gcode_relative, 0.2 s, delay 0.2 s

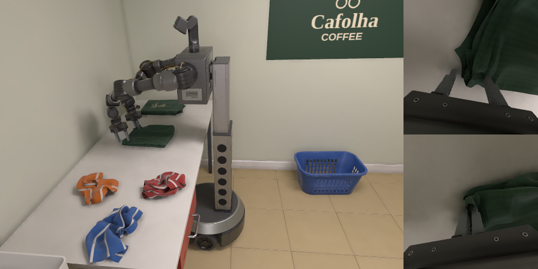R 528 -101 830, -20 0 -98, -98 0 20, 6. L 557 100 835, -19 0 -98, -98 0 19, 59. Base. Camera -257 1680 1723, 15 -88 -46, -99 -15 -4

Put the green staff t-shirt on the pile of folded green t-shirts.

T1 G91 G1 X0.0 Y0.0 Z0.0 A0.0 B0.0 C0.0 S7.5
T2 G91 G1 X-0.6 Y0.5 Z-7.1 A-0.1 B0.3 C-0.2 S59.0
